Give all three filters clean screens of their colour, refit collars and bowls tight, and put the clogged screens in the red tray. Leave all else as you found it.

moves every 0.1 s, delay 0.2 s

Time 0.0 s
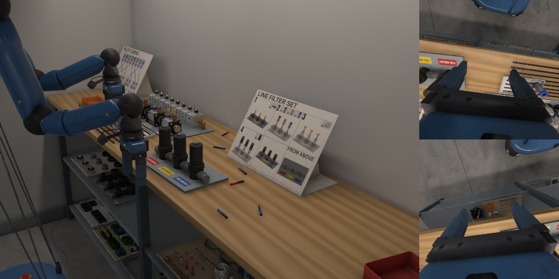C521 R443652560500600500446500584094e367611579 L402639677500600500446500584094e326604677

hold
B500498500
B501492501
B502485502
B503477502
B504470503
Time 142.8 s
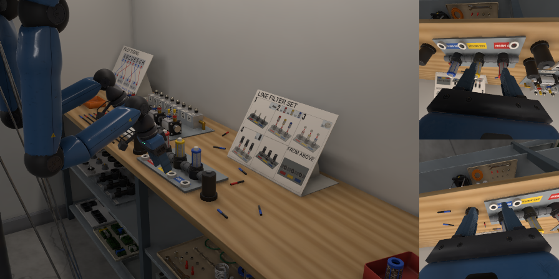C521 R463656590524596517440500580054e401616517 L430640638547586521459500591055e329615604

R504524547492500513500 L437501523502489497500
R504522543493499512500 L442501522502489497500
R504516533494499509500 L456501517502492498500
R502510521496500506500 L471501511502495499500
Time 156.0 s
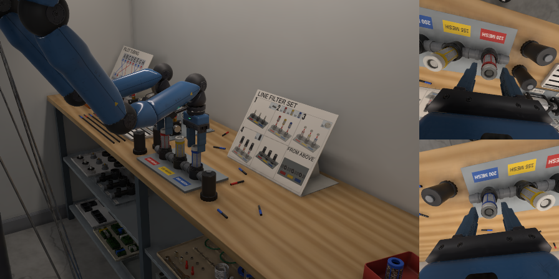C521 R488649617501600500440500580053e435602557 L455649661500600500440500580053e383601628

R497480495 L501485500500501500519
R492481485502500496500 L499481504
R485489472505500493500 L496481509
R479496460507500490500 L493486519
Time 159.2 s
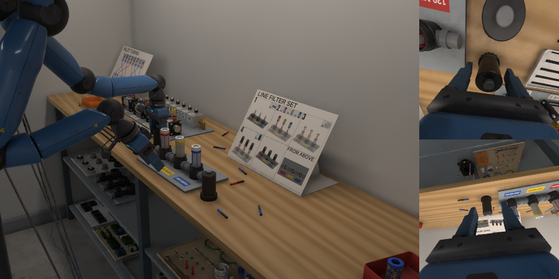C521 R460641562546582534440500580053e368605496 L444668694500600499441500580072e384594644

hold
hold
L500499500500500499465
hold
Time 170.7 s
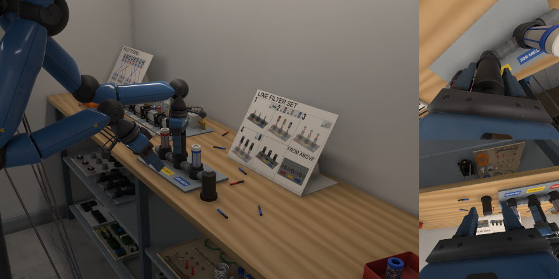C521 R460641562546582534440500580053e368605496 L471660639500600500498500400061e393596620

hold
L499500499500500500500
hold
hold
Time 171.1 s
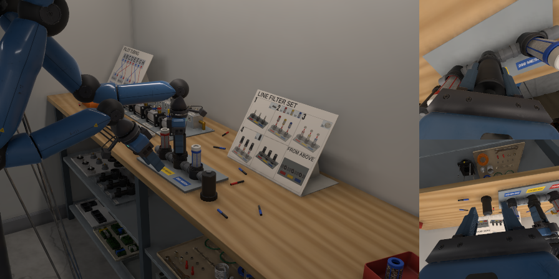C521 R460641562546582534440500580053e368605496 L471659639500600500502500400047e394596620

L499500499500525500500
L499500499500550500500
L499500499500559500500
L500500499500559500500
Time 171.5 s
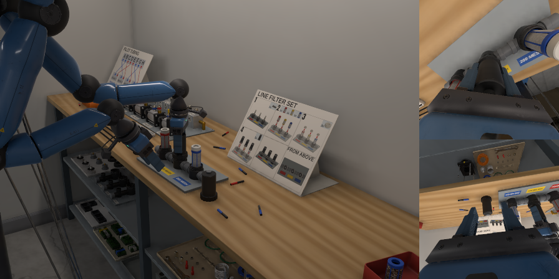C521 R460641562546582534440500580053e368605496 L471659639500600500476500403047e394596620

L500500500500559500500
L500500500500559500500
L500500500500559500500
L500500500501559500500
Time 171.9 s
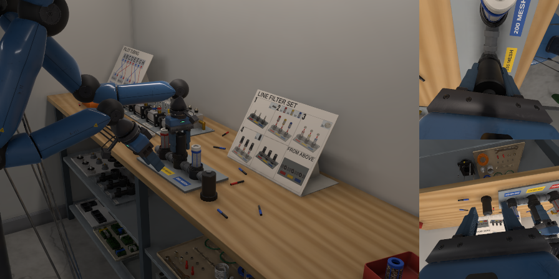C521 R460641562546582534440500580053e368605496 L471659639500600500409500459047e394596620

L500500500501558500500
L500500500500558500500
L500500500500559500500
L500500500500559500500
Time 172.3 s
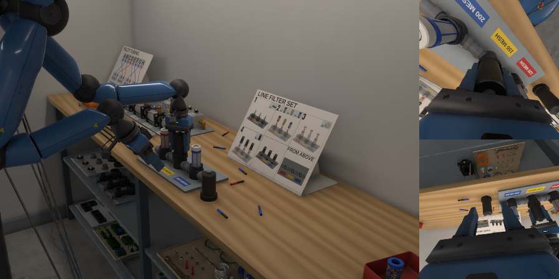C521 R460641562546582534440500580053e368605496 L471660639500600500411500545047e394596620

L500500500500559500500
L500500499500559499500
L500500499500559499500
L500500499500558499500
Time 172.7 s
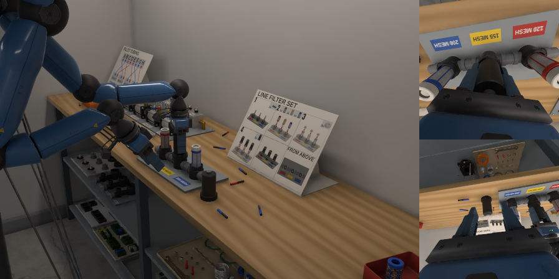C521 R460641562546582534440500580053e368605496 L471660639500600500480500598047e394596620

L500500499500558500500
L500500499500559500500
L500500499500559500500
L500500499500559500500
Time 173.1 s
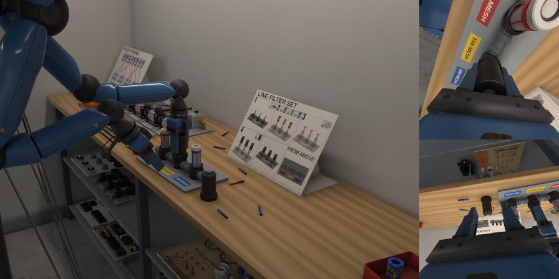C521 R460641562546582534440500580053e368605496 L471660639500600500573500569047e394596620

L500500499500559500500
L500500499500558500500
L500500499500558500500
L500500499500559500500
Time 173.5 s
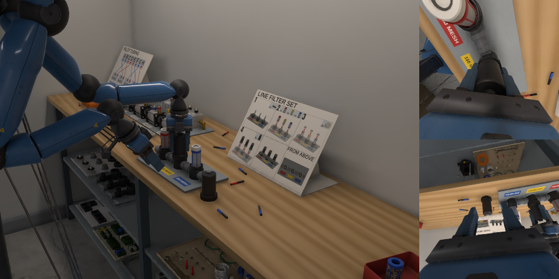C521 R460641562546582534440500580053e368605496 L471660639500600500600500497047e394596620

L500500499500559500500
L500500499500555500513
L500500499500534500500
hold
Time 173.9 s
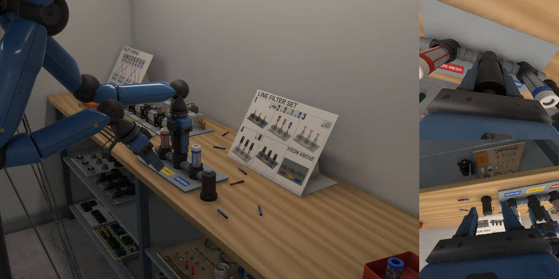C521 R460641562546582534440500580053e368605496 L471660639500600500552500415047e394596620

hold
L499500499500500500500
hold
hold
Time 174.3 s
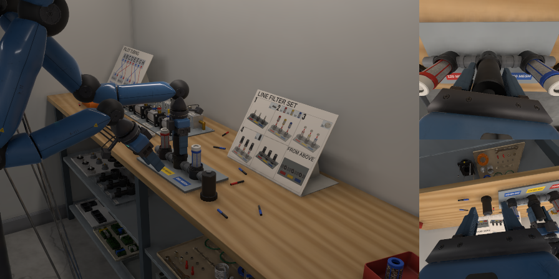C521 R460641562546582534440500580053e368605496 L471660638500600500543500410060e394596620

hold
hold
hold
L500499501
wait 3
L500500500500475500500
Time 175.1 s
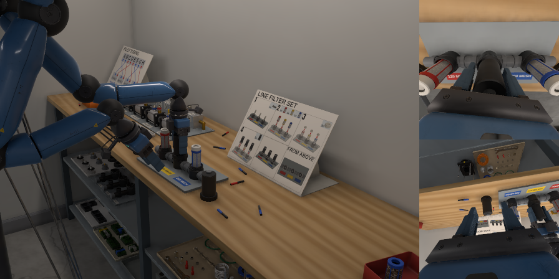C521 R460641562546582534440500580053e368605496 L471660639500600500543500410060e394596620

L500500500500450500500
L500500500500442500500
L500500499500441500500
L500500499500441500500
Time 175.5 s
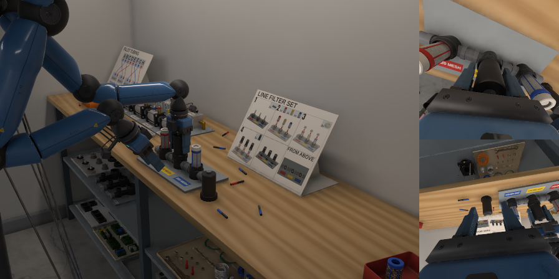C521 R460641562546582534440500580053e368605496 L471660639500600500581500441060e394596620

L499499500500442500500
L499499500500442500500
L500500500500441500500
L500500500500441500500
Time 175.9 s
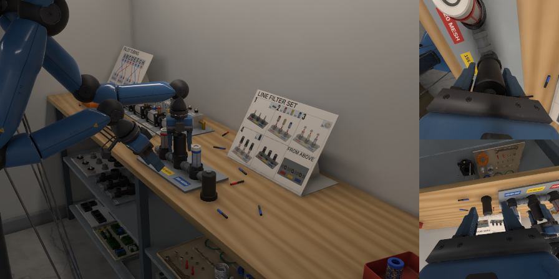C521 R460641562546582534440500580053e368605496 L471660639500600500597500526060e394596620

L500500500500442500500
L500500500500442500500
L500500500500441500500
L500499500500441499500
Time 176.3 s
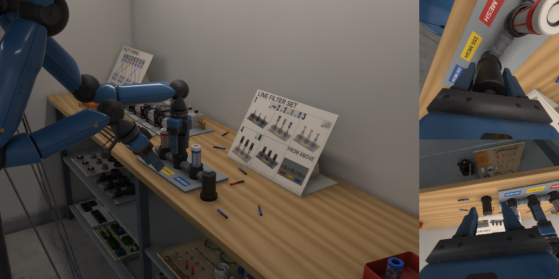C521 R460641562546582534440500580053e368605496 L471660639500600500529500596060e394596620

L500499500500441499500
L500500500499442500500
L500500500499442500500
L500500500500441500500
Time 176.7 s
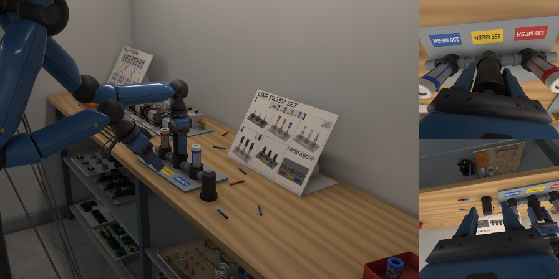C521 R460641562546582534440500580053e368605496 L471660639500600500443500582060e393596620

L499500500500441500500
L500500500500441500500
L500500500500442500500
L500499500500442500500
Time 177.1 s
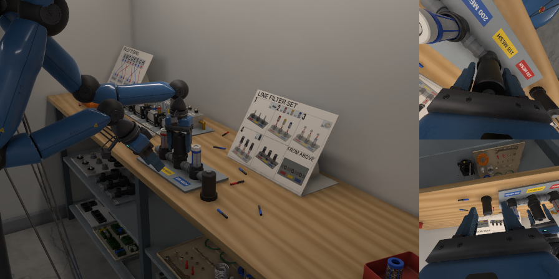C521 R460641562546582534440500580053e368605496 L471660639500600500400500506060e393596620

L499499500500441500500
L500499500500441500500
L500500500500441500500
L500500500500441499500
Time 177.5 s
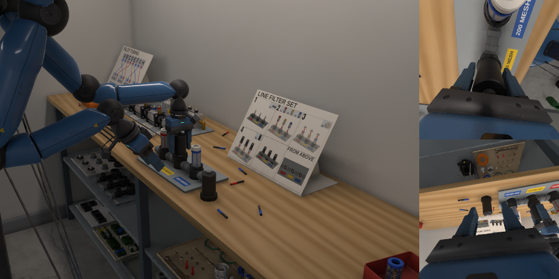C521 R460641562546582534440500580053e368605496 L471660639500600500425500434060e394596620

L500500500500446499477
L500500500500467500500
L500500500500489500500
L500500500500498500500
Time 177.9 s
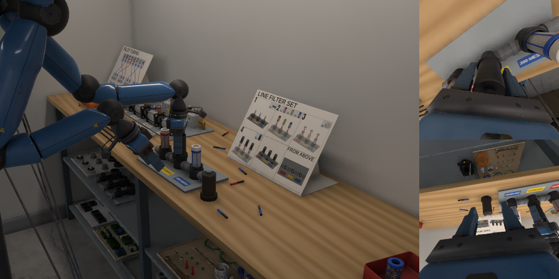C521 R460641562546582534440500580053e368605496 L471660639500600500500500400058e394596620

hold
hold
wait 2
L500500500500525500500
L500500500500550500500
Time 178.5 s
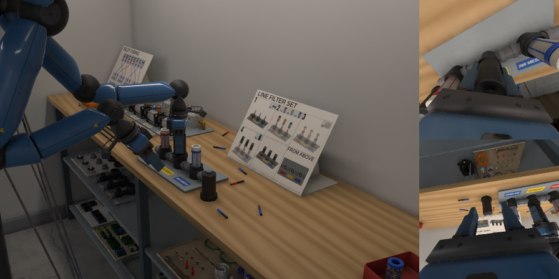C521 R460641562546582534440500580053e368605496 L471660639500600500502500400047e394596620

L500500500500558500500
L499500500500559500500
L499500500500559500500
L499500500500558500500
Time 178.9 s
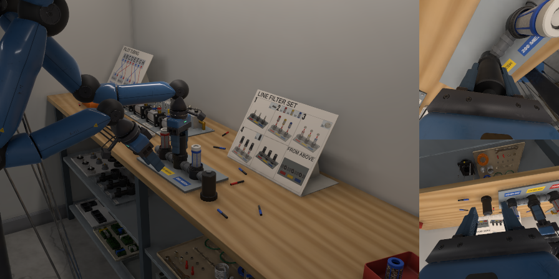C521 R460641562546582534440500580053e368605496 L471660639500600500436500423047e393596620

L500500500501559500500
L500500500501559500500
L500500500500559500500
L499500500500558500500
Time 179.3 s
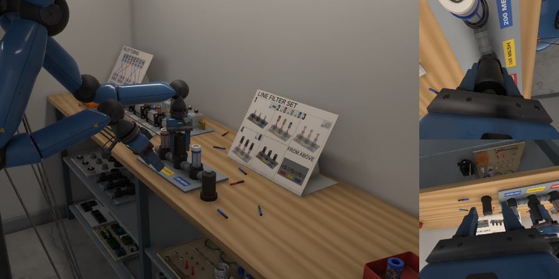C521 R460641562546582534440500580053e368605496 L471660639500600500400500503047e394596620

L499500500500558500500
L499500500500559500500
L499500500500559499500
L499500500500559499500
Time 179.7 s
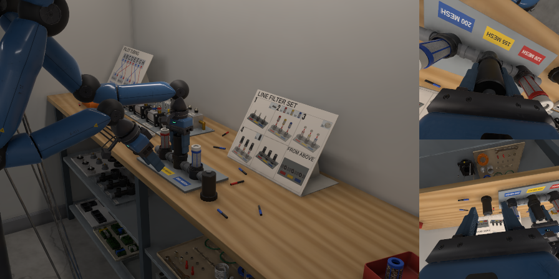C521 R460641562546582534440500580053e368605496 L471660639500600500439500580047e394596620

L499500500500559500500
L499500500500559500500
L499500500500558500500
L499500500500558500500
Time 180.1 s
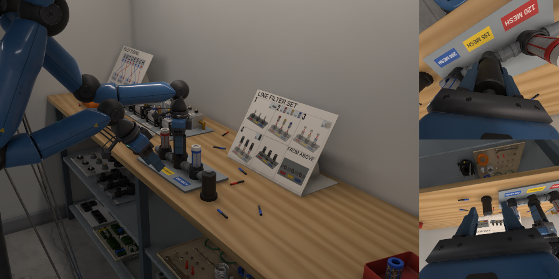C521 R460641562546582534440500580053e368605496 L471660639500600500514500599047e394596620

L499500500500559500500
L499500500500559500500
L499500500500559500500
L499500500500559500500
